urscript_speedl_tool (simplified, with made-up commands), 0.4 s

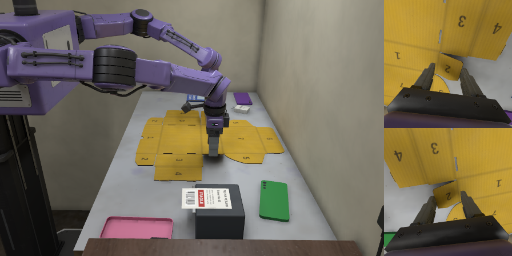R 72 496 903, 0 100 7, 0 -7 100, 59. L 71 496 1204, 0 100 -6, 0 6 100, 60. Base. Camera 548, 0 43 90, 100 -1 0

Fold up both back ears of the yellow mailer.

right: speedl(in_tool([-0.001, -0.050, 0.064, -0.30, 0.00, 0.00]), a=5)
right: rq_move(95)
left: speedl(in_tool([0.000, 0.049, 0.063, 0.30, -0.01, 0.01]), a=5)
left: rq_move(94)
set_base([0.000, 0.000, 0.000])
